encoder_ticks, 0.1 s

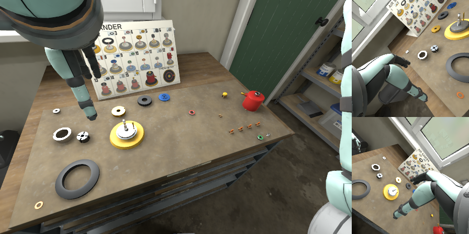R joints 145 47 -81 113 -115 106 -117, 405 17 326, 0 0 -100, 100 0 0, 81, tips 13 -10 103, 18 89 104, 3 90 105. L joints 47 93 -20 128 106 -82 70, 464 279 160, -9 -9 -99, -98 16 7, 81, tips 13 10 103, 18 -89 104, 3 -90 105. Torso joints 165. Base. Head -21 36. Camera 194 -30 476, 60 -29 -74, -35 -93 8
3700,2588,1121,3334,737,3254,720,81,13,-10,103,18,89,104,3,90,105,2586,3102,1825,3507,3253,1116,2845,81,13,10,103,18,-89,104,3,-90,105,165,0,0,2048,1808,2453

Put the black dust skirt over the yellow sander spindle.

3694,2587,1120,3337,735,3250,726,81,13,-10,103,18,89,104,3,90,105,2717,3123,1652,3520,3189,1160,2881,81,13,10,103,18,-89,104,3,-90,105,168,0,0,2048,1808,2453
